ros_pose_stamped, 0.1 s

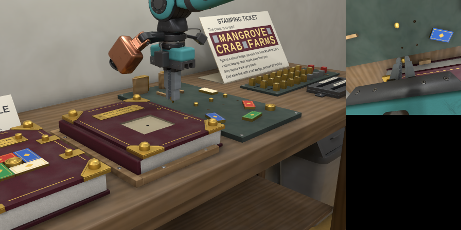R 753 59 48, 0 0 -100, -100 0 0, 10. Base. Camera 78 704 315, 68 -65 -32, -69 -72 -1
pose: {position: {x: 0.7526, y: 0.0586, z: 0.0476}, orientation: {x: 0.707, y: -0.707, z: 0.001, w: 0.003}}
gripper: {position: 0.0098}
base: {forward: 0.0000, left: 0.0000, turn_left: 0.000}

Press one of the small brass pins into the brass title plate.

pose: {position: {x: 0.7583, y: 0.1248, z: 0.0683}, orientation: {x: 0.707, y: -0.707, z: 0.000, w: 0.003}}
gripper: {position: 0.0000}
base: {forward: -0.0002, left: 0.0000, turn_left: 0.000}
